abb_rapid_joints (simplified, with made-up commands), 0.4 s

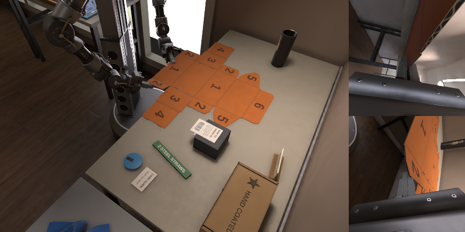R joints -43 35 -22 87 2 24 101, 164 -302 9, 72 47 -51, 43 28 86, 0. L joints -3 5 -63 47 0 49 -90, 238 -77 2, 45 -89 0, 0 0 100, 3. Torso joints 931. Base. Camera 463 -1210 884, -12 64 -76, 98 20 1
T_ROB_R: MoveAbsJ [-43.1,34.8,-22.0,87.3,2.2,24.3,100.9], v10, fine, tool0;
T_ROB_R: g_MoveTo 0.0;
T_ROB_L: MoveAbsJ [-3.0,5.5,-63.4,47.0,0.4,49.3,-89.8], v10, fine, tool0;
T_ROB_L: g_MoveTo 2.7;
Set_torso [930.6];
Set_base [0.0,0.0,0.0];

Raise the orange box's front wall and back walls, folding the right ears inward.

T_ROB_R: MoveAbsJ [-45.2,39.6,-22.8,104.1,-0.1,6.7,99.5], v200, fine, tool0;
T_ROB_L: MoveAbsJ [-2.9,5.4,-63.5,46.8,0.4,49.4,-90.0], v10, fine, tool0;
T_ROB_L: g_MoveTo 0.4;
